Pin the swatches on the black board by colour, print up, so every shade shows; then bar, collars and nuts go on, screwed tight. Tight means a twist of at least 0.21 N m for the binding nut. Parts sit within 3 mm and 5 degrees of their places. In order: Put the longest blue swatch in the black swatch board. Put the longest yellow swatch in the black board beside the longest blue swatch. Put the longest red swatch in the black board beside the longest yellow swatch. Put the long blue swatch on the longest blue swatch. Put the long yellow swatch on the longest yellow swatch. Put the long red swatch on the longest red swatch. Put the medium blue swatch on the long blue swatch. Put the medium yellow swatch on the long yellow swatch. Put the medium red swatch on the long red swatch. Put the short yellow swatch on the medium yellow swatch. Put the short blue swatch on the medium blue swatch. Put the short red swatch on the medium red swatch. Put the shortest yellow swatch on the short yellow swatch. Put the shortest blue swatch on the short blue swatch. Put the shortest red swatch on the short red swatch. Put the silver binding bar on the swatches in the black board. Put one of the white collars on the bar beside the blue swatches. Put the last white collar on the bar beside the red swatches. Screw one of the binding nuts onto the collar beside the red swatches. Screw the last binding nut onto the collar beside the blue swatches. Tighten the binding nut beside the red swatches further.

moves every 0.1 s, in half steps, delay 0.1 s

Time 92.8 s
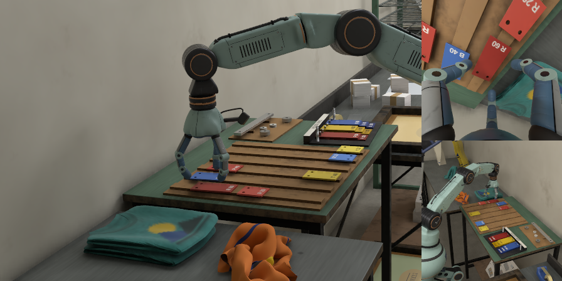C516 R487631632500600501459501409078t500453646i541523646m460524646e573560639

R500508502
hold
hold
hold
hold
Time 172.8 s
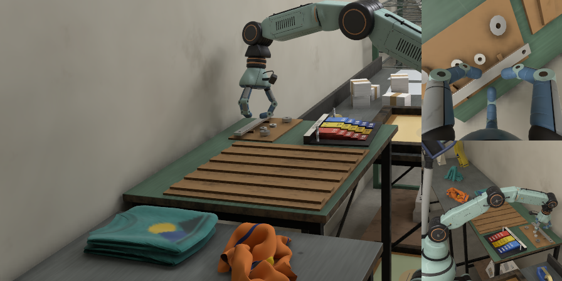C516 R522634765486596475401485500037t500473633i523513633m477513633e597563726

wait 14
R498508504
R496518508500498502500
R496524508
R496524504
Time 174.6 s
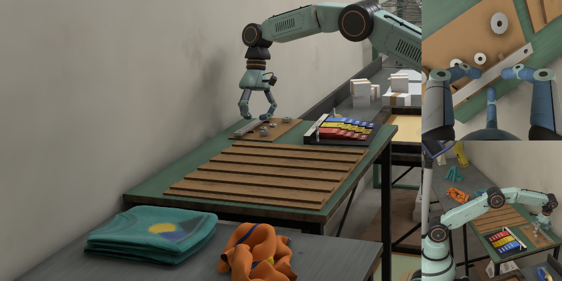C516 R522636766486596475401485500037t500473633i523513633m477513633e597564727

R498522502
R500518500
hold
R500502500
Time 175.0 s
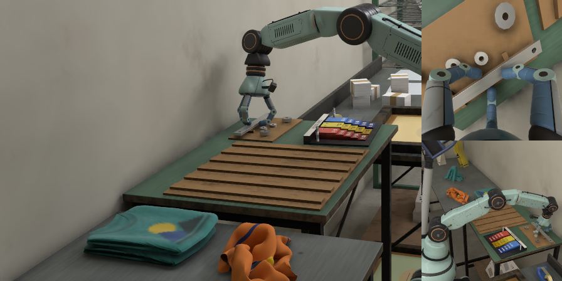C516 R521641767485596475401485499037t500473633i523513633m477513633e596566728

hold
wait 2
Rt500505500i496498500m504497500
hold
Rt500504500i496497500m504497500
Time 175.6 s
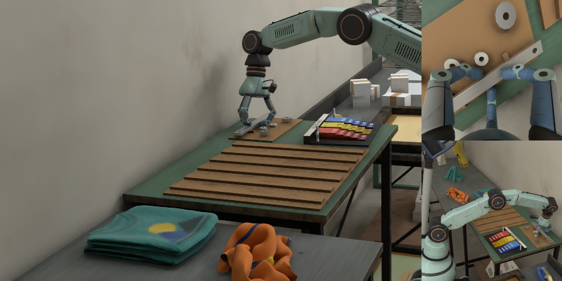C516 R521641767485596475401484499034t500475633i522513632m479512633e596566728

Rt500503500i496497500m505498500
Rt500503500i496498500m502499500
Rt500498500m500500499
Rt500499499i498499500m501499499
Rt500502498i498499499m505497497
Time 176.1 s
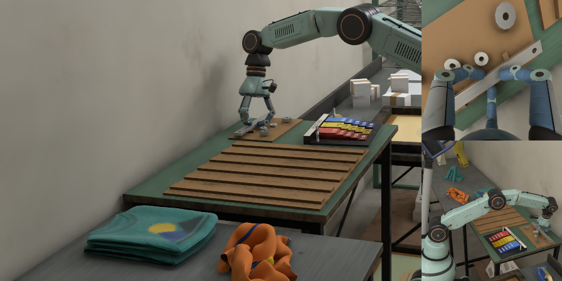C516 R521641767485596475401484499028t500477633i518511632m481511633e596566728

Rt500505497i495497497m507496496
Rt500506497i494496496m509495495
Ri495497498m507495496
R500498500t500503499i500500502m504496498
R500492500i501501502m503495498
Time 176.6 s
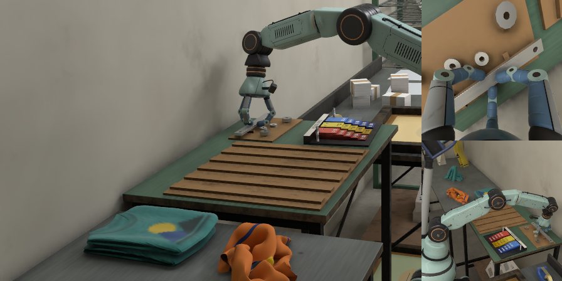C516 R521641767485596475401484499020t500479631i513507629m484511632e596566728

R500476500i501501501
R500456500
R502444500t500502499m503495498
R510442495t500503498m504495497
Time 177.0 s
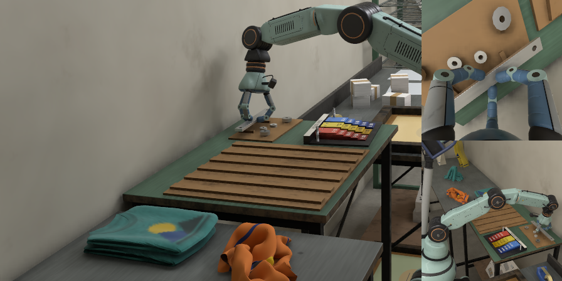C516 R521636767485596475401484499021t500479632i514508630m484511632e596565727

R527448484500498500500t500504498i499500500m504494497
R554460471500496500500i499499499m505494496
R582474457500496500500i498499499m506494496
R599486448500494498500t500505497
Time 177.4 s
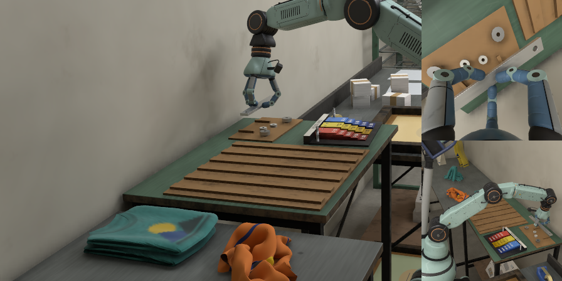C516 R528625763485596475401484498021t500479632i513508630m484510633e602553723

R609494444500492498500t500507497i497499499m507493495
R611498441500492498500i498499500
R609500442500494498500
R607500444500494498500
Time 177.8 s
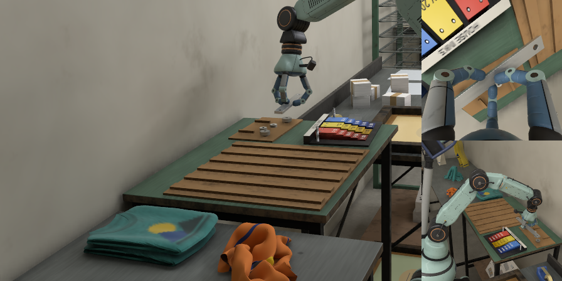C516 R550624751486596474402484493019t500479632i511507629m485511632e617533711

R590506455500494498500i501500500m506491495
R566516466
R539522480498496498500
R518520491
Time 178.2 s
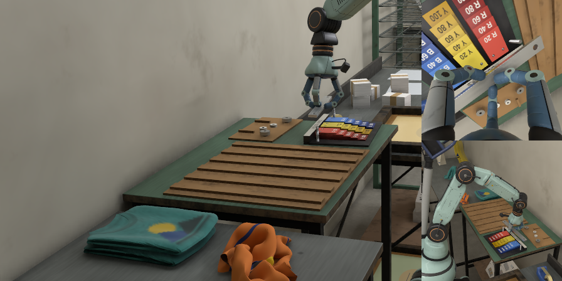C516 R570626741487596474402484490018t500480633i511506628m485511632e629523702

R504514500
R500506500500500498500
R498502500
Ri500501501m505490495
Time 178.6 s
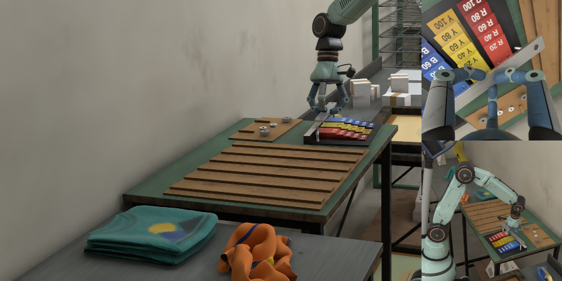C516 R572629740488596473402484489019t500480633i511506628m485511632e629523702

hold
hold
hold
hold
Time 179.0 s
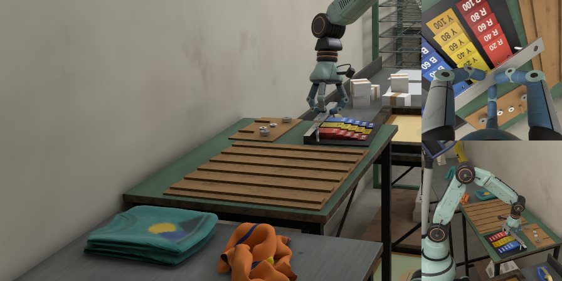C516 R572629740488596473402485489019t500479633i511507629m484510633e629523702

R500502500502502498500
R500506502502504498500
R498508504502506496500
R498510504502506496500
R500510502
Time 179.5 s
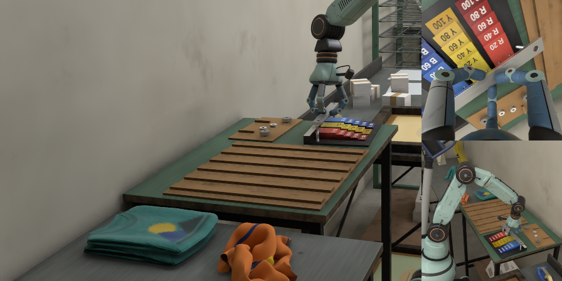C516 R572631740489596475401487492019t500479633i511507629m484510633e628524703

R502510500
R500510500i499499499
R500498500i500500501
hold
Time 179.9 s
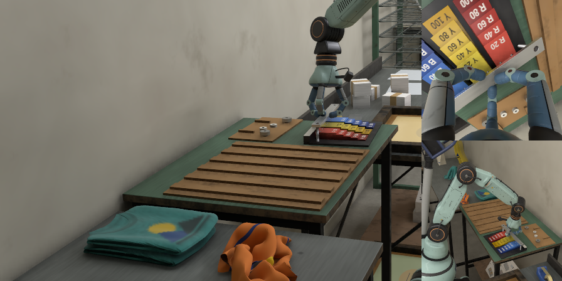C516 R572632740489596475401487493019t500480632i511507628m484510632e628524703

Ri500499500
hold
hold
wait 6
R500496500
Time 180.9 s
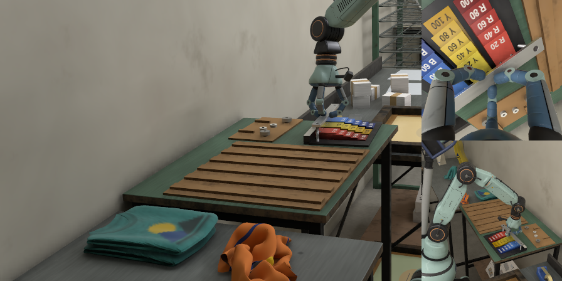C516 R572632740489596475401487493019t500479633i511506629m484510633e628524703

R500494500
R500492500
R500492500
R500492500
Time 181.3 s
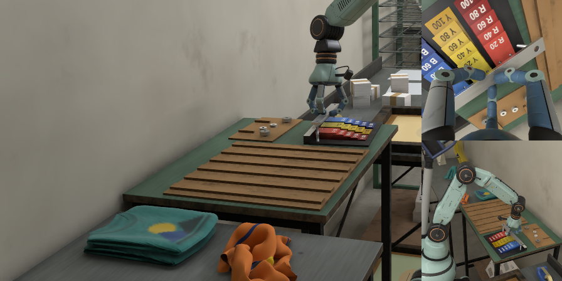C516 R572631740489596475401487493019t500479633i511506629m484510633e628524703

R500492500
hold
hold
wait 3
R500502500500498498500
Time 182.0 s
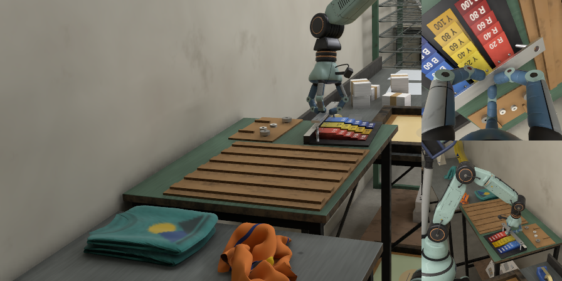C516 R572630740489596475401487493019t500479633i511506629m484510633e629524702

R498506498502498498500
R498510498504498498500
R500510498
R500510498
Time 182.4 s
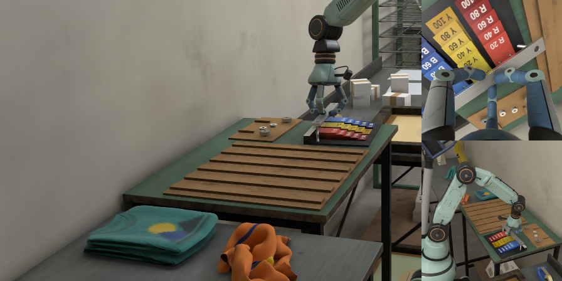C516 R572631740491597476401489491019t500479633i511506629m484510633e628524702

R500510498
R500510500
R500512500
R500512500
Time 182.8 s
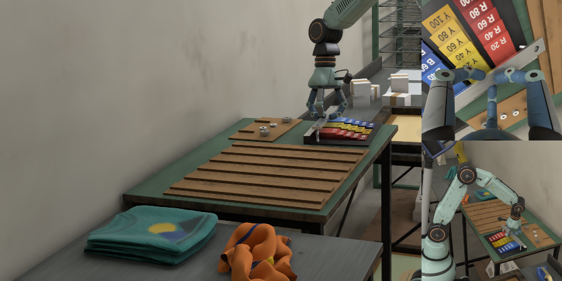C516 R572634740491597477401489491019t500479633i511506629m484510633e627524703

R500510500
R500510500
R500510500
R500510500
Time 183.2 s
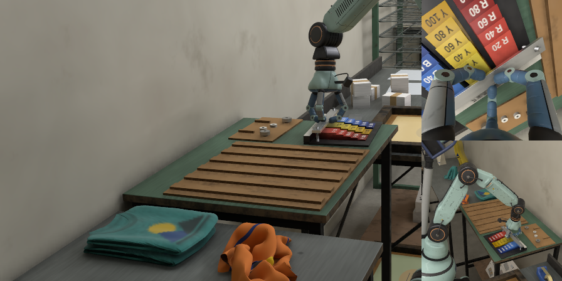C516 R572636740491597476401489491019t500479633i511506629m484510633e626525704

R500508500
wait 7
Ri500501500m506494496
Rt500503498i500500501m502496498
Rt500499500i501500500m499500500
Rt500497500i502501500m498501500
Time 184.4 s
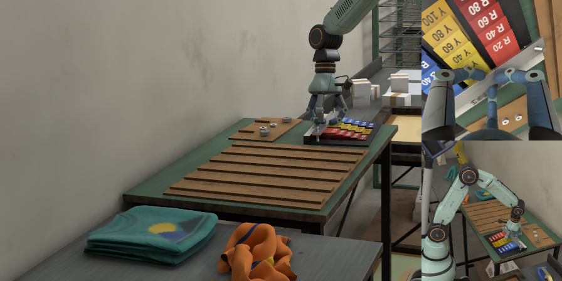C516 R572638740491597477401489491019t500479633i511506629m484510633e625526704

Rt500496500i504502500m496502500
Rt500494500i509505502m493503500
Ri509505503m492503500
Ri507504503m493503500
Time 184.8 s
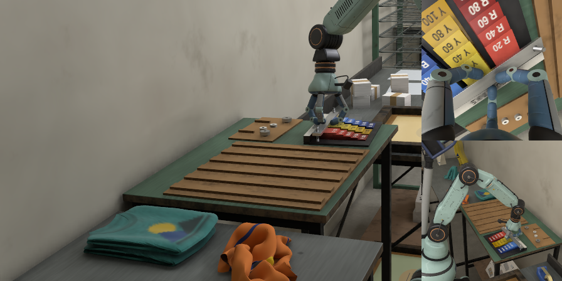C516 R571637740491597477401489491028t500474633i515508629m481512632e625526704

Ri504503502
hold
Ri502501501
Rt500500499m498500501
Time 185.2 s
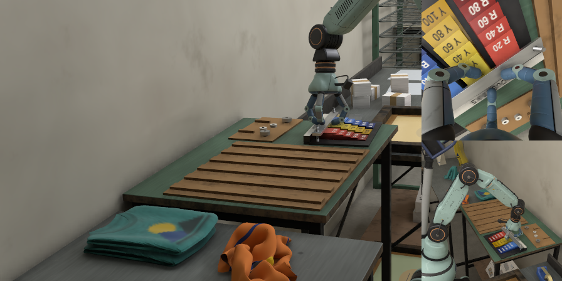C516 R572637740491597477401489491040t500471633i523513632m475515632e625526704

hold
R500500500t500501500m499499502
R500498500
R500494500t500501500m500499501
R500490500t500501500m500499501
R500476500m502499500
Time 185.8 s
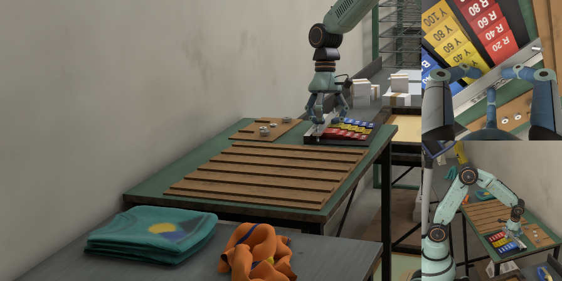C516 R572636740491597477401489491039t500472632i523513633m475514633e626525704

R500460500m502500499
R492452506502494500500
R479452515504484500500
R458468532508466498500
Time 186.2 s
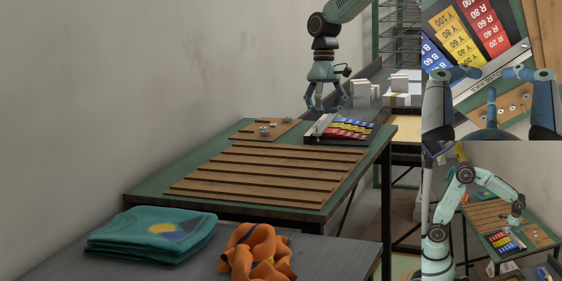C516 R570627741492597478401489488038t500473632i523513633m477514633e628524702

R435484552514448497500
R418496567516434499500
R412504571518428501500
R410516571520426505500
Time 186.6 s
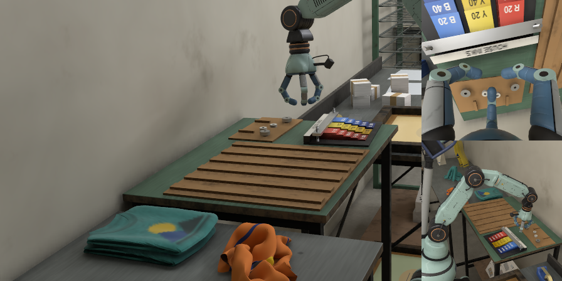C516 R556624753501599486415494448038t500473632i523513633m477514632e619530708

R414528567518430507500
R433538554514444507500
R456542537510462507500
R477536519506480506500
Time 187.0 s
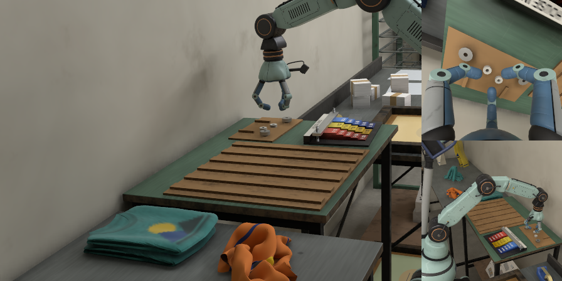C516 R540630767502600498448499415038t500473632i523513633m477514632e606544716

R490528507
R498516502502498502500
hold
hold
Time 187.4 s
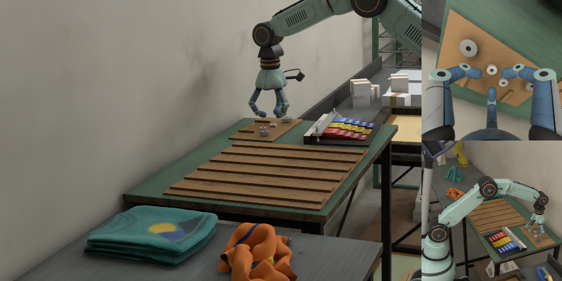C516 R537635768500600501454501411038t500473632i523513633m477514632e603547717

hold
hold
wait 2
R498512498i499500500
R498522498t500502499i496498498m503498498
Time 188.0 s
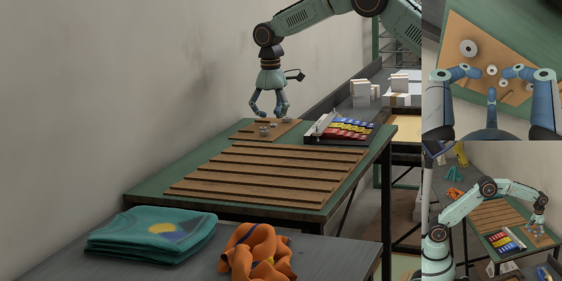C516 R538636768500600501453501411038t500473632i523513633m477514632e603547717

R498530500t500504500i497498500m504498500
R500532500t500501499i498499499m502499499
R500528500t500502501i499500501m501499501
R500522500t500501500i498499500m501499500
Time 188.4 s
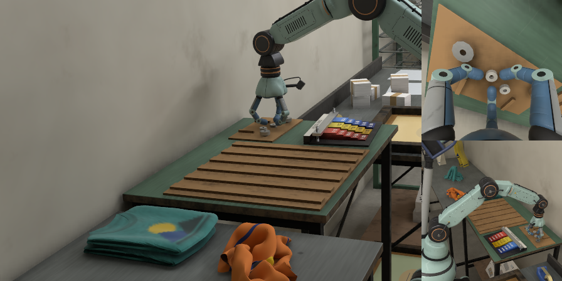C516 R537641768500600501453500412031t500476632i520512632m480512632e602549718

Rt500502501i499500501m501499501
R500504500t500501499i497498499m502499499
Rt500503499i495497498m505497498
Rt500504498i494496497m506496497
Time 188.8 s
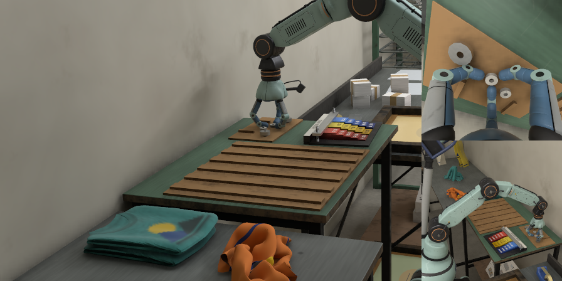C516 R537644768500600501453501411027t500478632i518511632m481511632e601550718

Rt500503499i496498498m504498498
Rt500502500i498499499m503499499
R500502500i499499500m501499500
hold
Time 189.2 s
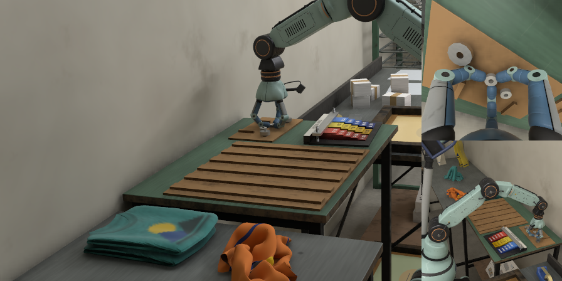C516 R537644768500600501453501412019t500481631i514508630m485509630e601550719

Rt500502500i498499500m502499500
hold
hold
R500496500t500502500i497499499m503499499
R500486500
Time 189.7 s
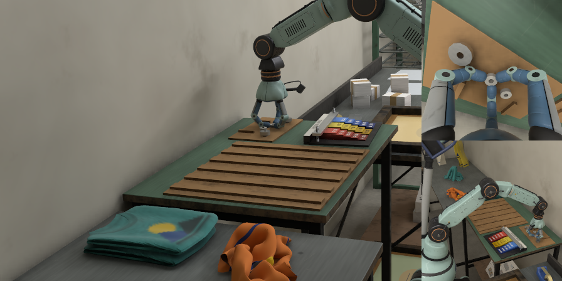C516 R537644768500600501453501412018t500481631i514508631m486508630e601550719

R500466500i497498499
R502450500
R508440500498502500500
R520438501498504500500
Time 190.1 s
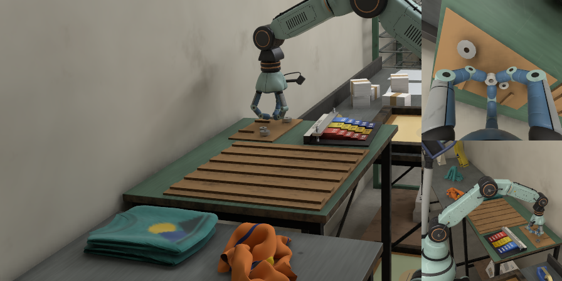C516 R538636768500600501453500412018t500482631i514508631m486508631e603548717

R552444501500510500500
R584454501500516498500
R608472502500520498500
R622488503498522498500
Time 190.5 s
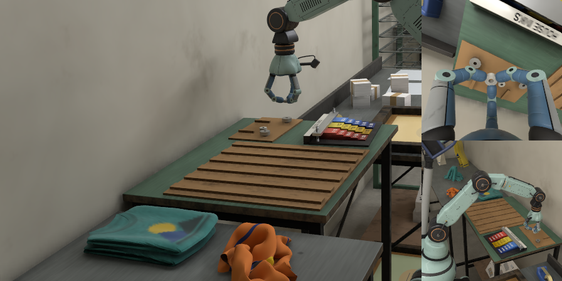C516 R548625768499600500447500415018t500482631i514508631m486508631e612538714

R624496503498522498500
R616500503500522498500
R592504501500516498500
R564508500498512498500
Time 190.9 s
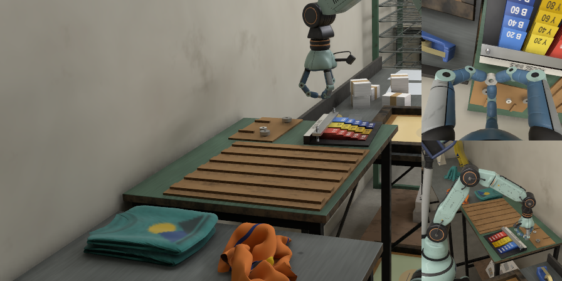C516 R577624769499600500432500426018t500482631i514508631m486508631e626527708

R534510500
R512510501500502498500
R502506502
hold
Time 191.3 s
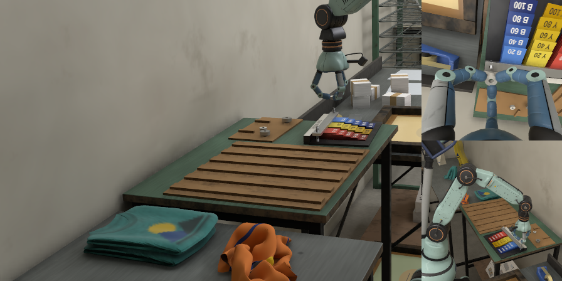C516 R584626769500600499429499429018t500482631i514508631m486508631e629525706

hold
hold
R500502500
hold
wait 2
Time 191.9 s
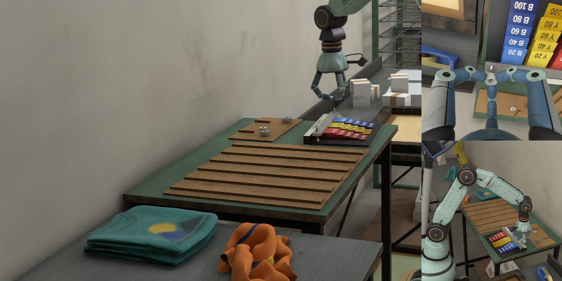C516 R584626769500600499429500429018t500482631i514508631m486508631e629525707

R500508498500500498500
R500518496500500496500
R500524498
R500522500
R500514500
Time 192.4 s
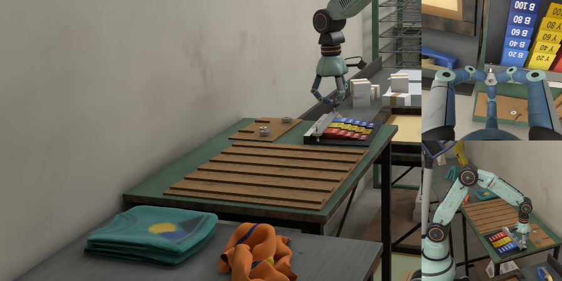C516 R584630769502600499429501429018t500482631i514508631m486508631e628526708

hold
hold
hold
R500502500m502498500
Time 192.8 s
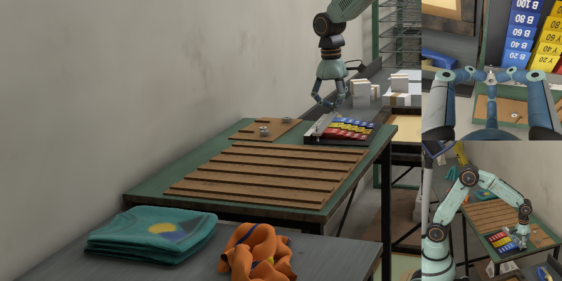C516 R584631769502600499429501429018t500482631i514508631m486508631e627526708

R500506500
R500508500
R500508500
R500508500
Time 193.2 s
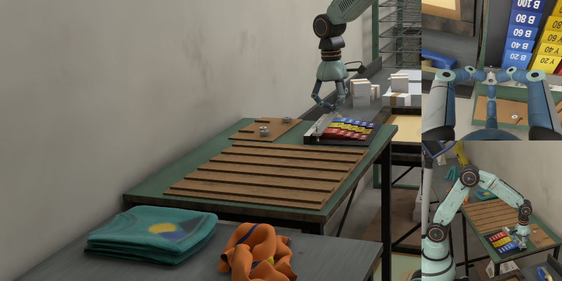C516 R584633769502600499429501429018t500482631i513508631m485508632e627527709

R500510500
R500510500t500501500i499499499m501500499
R500512500
R500512500
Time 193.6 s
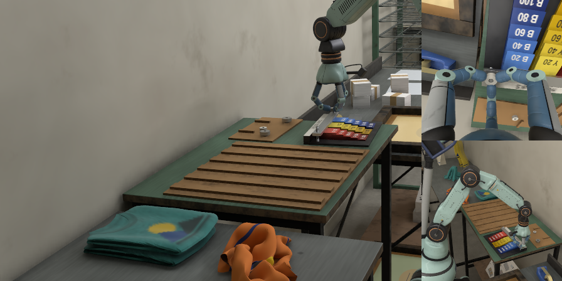C516 R584635769502600499429501429018t500481632i514508631m485508632e626527709

R500510498
R500506498m502499499
R500502500
hold
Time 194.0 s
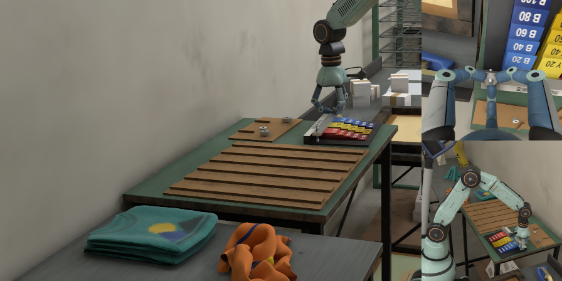C516 R584637769502600499429501429018t500481632i514508631m485508631e626528710

hold
Rt500501500i499500500m501500500
Rt500499500i499500500m500500501
R500502500t500498500i502501500m498501500
Rt500495500i504502500m496502500
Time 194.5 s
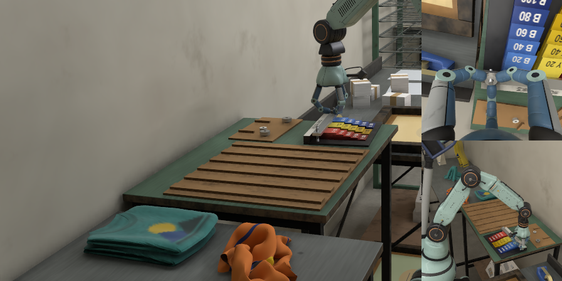C516 R584636769502600499429501429019t500481632i514509631m485508632e626528710

Rt500494500i507503500m494504500
Rt500494501i506503501m493504501
Rt500495501m496503501
Rt500496501m498501501
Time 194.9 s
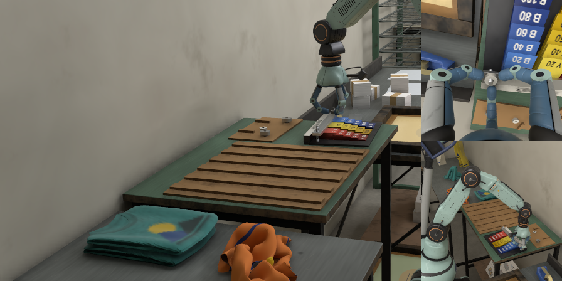C516 R584637769502600499429501429031t500476632i520511631m480512632e626528710

R500500500t500499501i502501501
R500498500t500502500
R500494500i502502502
R500490500i501501501
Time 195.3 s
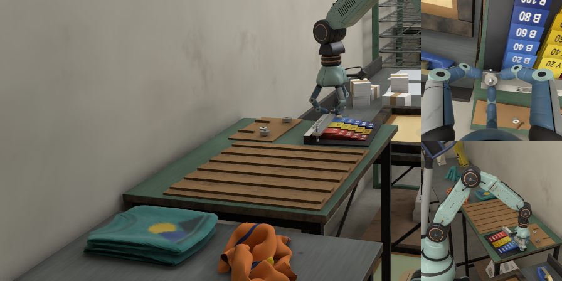C516 R584636769502600499429501429035t500473633i521512632m478513633e626528710

R500480500
R500464500
R492454500
R480454499500498500500
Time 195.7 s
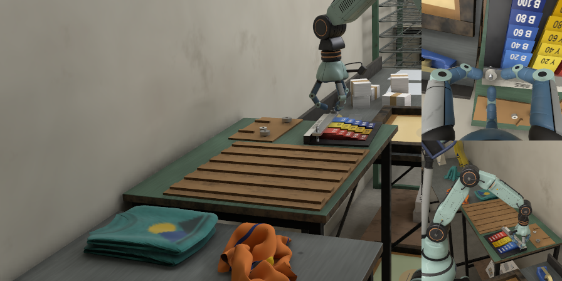C516 R584632768502600499429501429035t500475632i522513633m478513633e627526708

R458468494500496500500
R429482490502492500500
R405494487500490500500
R393500486500488500500
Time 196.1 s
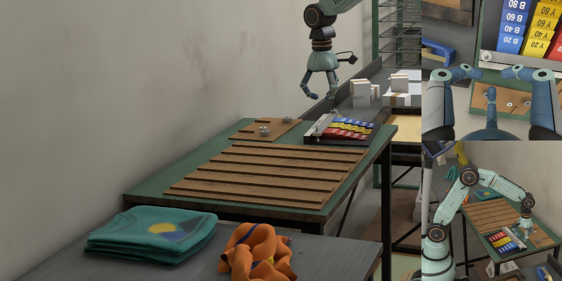C516 R574624767502600500432501427035t500475632i522513633m478513633e625527707

R385504485500488502500
R385506485500488504500
R387514485500488504500
R393526486500488502500
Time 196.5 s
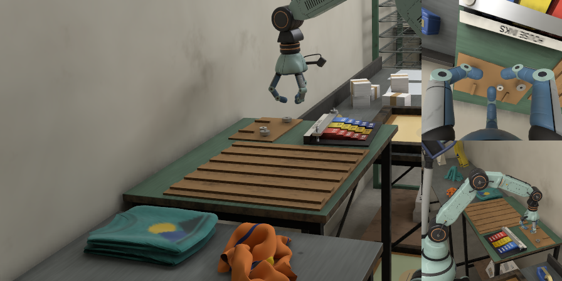C516 R550624764502600500439501421035t500475632i522513633m478513633e613536712

R415536489500490502500
R441542491
R468536496500498504500
R488528499500498502500
